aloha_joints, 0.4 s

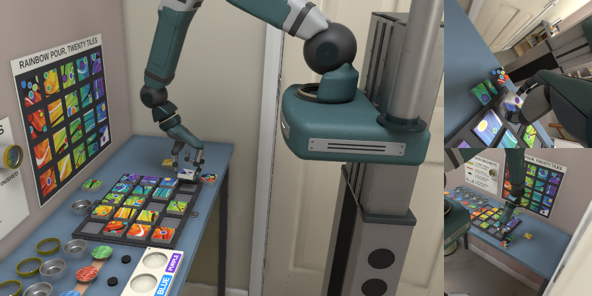R joints 15 55 106 52 159, 403 -95 63, 9 20 -98, -99 -3 -10, 25, tips 15 19 124, 15 74 125, 7 45 63. Torso joints 778. Base. Camera 227 899 593, 7 -91 -41, -100 -9 2
[0.266, 0.964, 1.845, 0.905, 2.774, 0.26, 0.015, 0.019, 0.124, 0.015, 0.074, 0.125, 0.007, 0.045, 0.063, 0.778, 0.000, 0.000, 0.000]

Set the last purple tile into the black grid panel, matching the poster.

[0.245, 1.024, 1.809, 0.918, 2.851, 0.10, 0.016, 0.030, 0.122, 0.016, 0.064, 0.124, 0.007, 0.045, 0.063, 0.778, 0.000, 0.000, 0.000]
